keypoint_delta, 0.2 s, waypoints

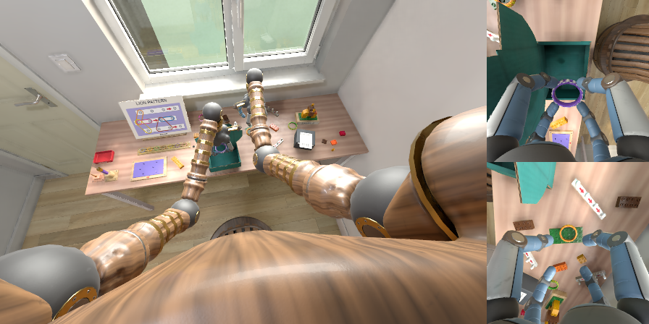R 54 840 702, 1 100 0, 30 0 95, 83, tips 0 -52 179, 52 0 178, 0 51 179, -52 0 179. L -125 834 487, 0 100 0, 84 0 -54, 60, tips 0 38 179, 39 0 178, 0 -41 179, -40 0 178. Base. Camera 1775, 0 90 43, 100 0 0

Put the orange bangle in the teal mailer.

R500525500499500496502501505t500499500i500500500m500500500r500500500 L500525500488500509513500492t500491496i489500496m500513495r511500496
